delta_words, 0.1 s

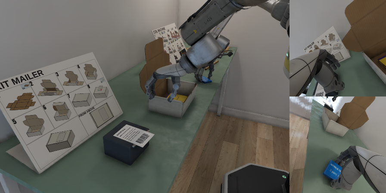R 364 487 1214, -1 100 0, -91 -1 -41, 50, tips 13 14 134, 25 80 135, 6 80 135, -11 80 131. L 62 348 703, -14 99 5, 94 15 -29, 48, tips 13 -18 134, 25 -83 135, 7 -83 135, -12 -84 131. Base. Camera 1282, 0 45 89, 100 0 0

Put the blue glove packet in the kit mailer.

R left 1 up 18 away 1 tipaway 0 close 15t501520498i499492499m500494499r500498500 L right 0t500499500i500500500m500499500r500500500 B500500500
